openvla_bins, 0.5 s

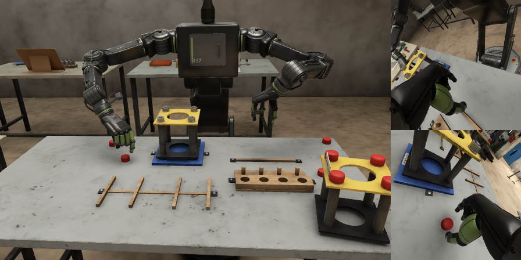R -271 67 1152, 3 92 39, 84 19 -51, 36, tips 15 11 124, 15 82 125, 6 43 74, -10 40 66, -22 39 60. L 258 -41 1153, 2 92 39, 81 21 -54, 36, tips 15 -12 124, 15 -82 126, 6 -44 74, -10 -40 66, -21 -40 59. Base. Camera 1359, -3 -92 -39

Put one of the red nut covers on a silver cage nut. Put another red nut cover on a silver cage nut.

128 130 129 127 127 129 96 128 128 128 128 128 128 128 128 128 128 128 128 128 128 128 215 141 155 127 97 115 96 128 128 128 128 128 128 128 128 128 128 128 128 128 128 128 128 128 128
